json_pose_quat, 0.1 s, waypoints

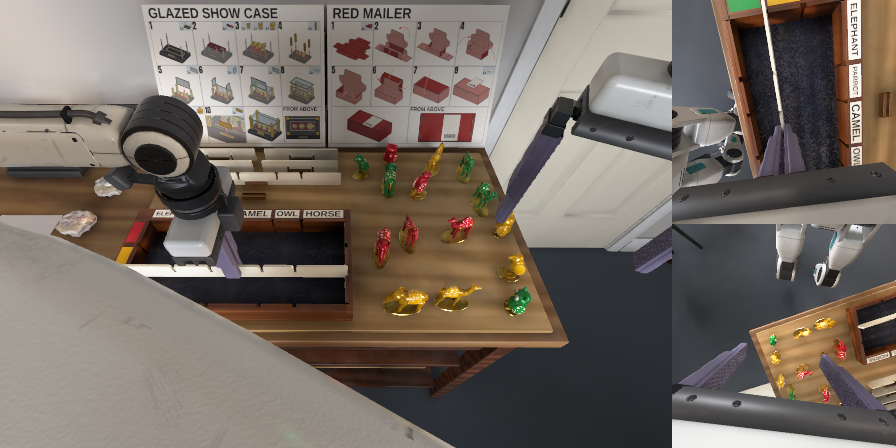R 429 -99 245, 0 0 -100, 0 100 0, 128. L 285 301 67, 0 0 -100, 89 46 0, 3. Base. Head 27 53. Camera 136 34 519, 54 28 -79, 46 -89 0
{"right": {"position": [0.429, -0.099, 0.245], "rotation": [0.000, 0.000, 1.000, 0.000], "gripper": 0.128}, "left": {"position": [0.285, 0.301, 0.067], "rotation": [0.001, -0.521, -0.854, 0.000], "gripper": 0.003}, "base": [0.000, 0.000, 0.000], "head": [0.478, 0.919]}

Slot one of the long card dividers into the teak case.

{"left": {"position": [0.285, 0.301, 0.042], "rotation": [-0.001, -0.521, -0.853, 0.000], "gripper": 0.000}, "head": [0.472, 0.917]}
